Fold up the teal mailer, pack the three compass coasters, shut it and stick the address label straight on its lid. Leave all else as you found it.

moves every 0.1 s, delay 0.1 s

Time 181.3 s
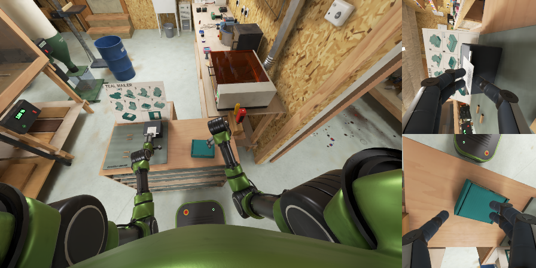C558 R521686350479598501413482454074t500454645i512545647m488545646e547656265 L413699368489525596503597476009t500514646i512487647m488488647e443657236

Lt500495500i500506500m500506500
Lt500495500i500506500
Lt500497498i500503498m500503498
L500499499t500493497i500505497m500506497
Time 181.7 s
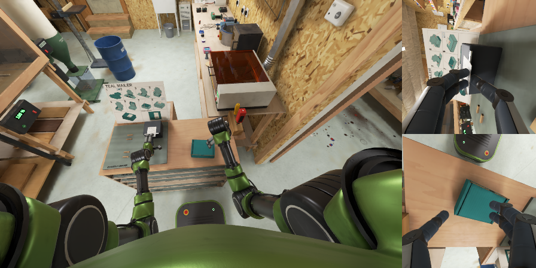C558 R521686350479598501413482454074t500454645i512545647m488545646e547656265 L412699368489525596503597476000t500509646i512493648m488493648e443657236

L501498495t500489494i500508495m500509495
L502496488t500490495
L503493480t500490495i500508497m500509496
L503489473501500500500t500491496
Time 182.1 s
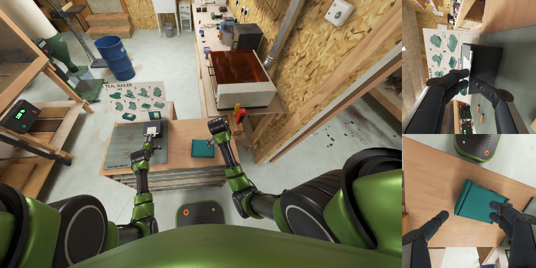C558 R521686349479598500413482454074t500454645i512545647m488545646e547656264 L413698367489525596503597476000t500507645i512493646m488494646e444657235

L504482468504500501500t500494498i500508497m500507498
L504476467508500501500t500495498i500507497m500505498
L503466474513500501500
L502461483515500501500t500494497m500506497
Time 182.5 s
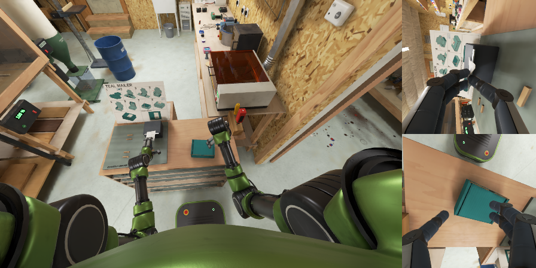C558 R521686350479598501413482454074t500454645i512545647m488545646e547656265 L414693358489521597502598479000t500507644i512493647m488495646e447656226

L501469492512500502500t500494498m500505498
L501482497
Lt500495498
hold
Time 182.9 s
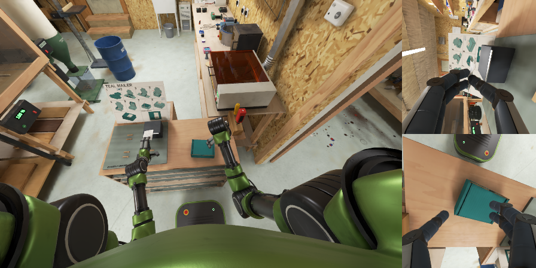C558 R521686350479598501413482454074t500454645i512545647m488545646e546656265 L414683354489508599501600492000t500507645i512493647m488494646e450654219

hold
hold
R506507506496510504500 L524499496
R512514513493519507500 L548498494500501500500
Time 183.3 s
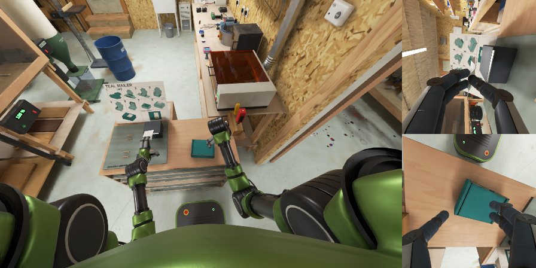C558 R521686350479598501413482454074t500454645i512545647m488545646e547656265 L414682354489507599500600493000t500507645i512493647m488494647e450654219

R515518518490525509500 L568498492500502500500
R516518519490525509500 L573497492500503500500
R516518519490526510500 L570498492500503499500
R516518519490526510500 L565498492499503499500t500494497i500507497m500506497
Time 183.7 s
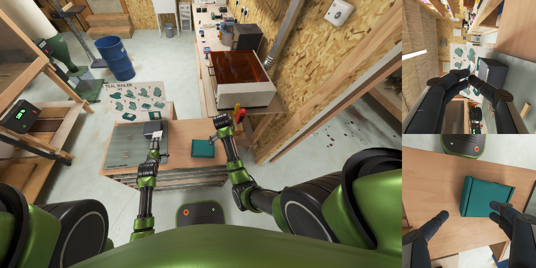C558 R524691355470595497407470477074t500454645i512545647m488545646e546655272 L432682352490508599500600492000t500507645i512493646m488494647e444653212

R512513514492520507500 L566499492498503499500t500493497i500508497m500507497
L570499492497504500500t500492496i500509496
L573500492495505500500t500493497i500508496m500506497
R501500499500501500500 L572501492494505500500m500507497
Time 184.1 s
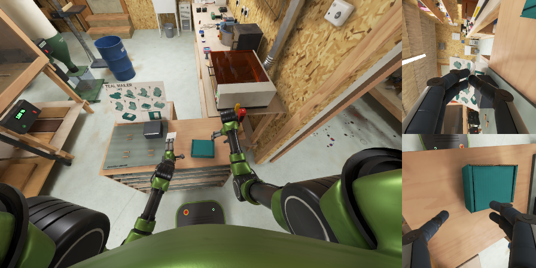C558 R528696360461592496408461503074t500454645i512545647m488545646e547653278 L455682350493510599501599490000t500507644i512494647m488495646e434653213

L566502492492505500500t500492497i500508496
L561504493491504500500
L561506493490504500500
L565508493490504499500
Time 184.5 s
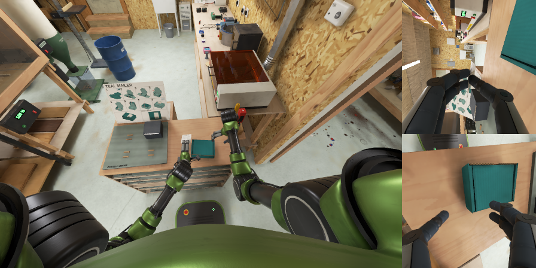C558 R528696360461592497408461504074t500454645i512545647m488545646e547653278 L478683347498518598500598482000t500506645i512494646m488495646e430655224

L569512493490505499500
L567515493491505500500
L549512494
hold
